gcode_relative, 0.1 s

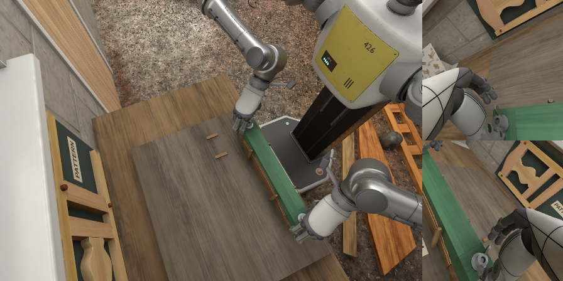R 457 5 151, 0 0 -100, 87 49 0, 53, tips 13 16 134, 26 85 135, 6 85 135, -11 43 71. L 454 363 151, 0 0 -100, -90 -43 0, 54, tips 13 -16 134, 26 -85 135, 7 -86 135, -11 -44 71. Base. Camera 718 319 835, -16 -40 -90, -92 39 -1

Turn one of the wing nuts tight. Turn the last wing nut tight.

T1 G91 G1 X-1.8 Y6.5 Z0.4 A0.0 B0.0 C0.0 S56.3
T2 G91 G1 X2.5 Y7.1 Z0.3 A0.0 B0.0 C0.0 S56.2
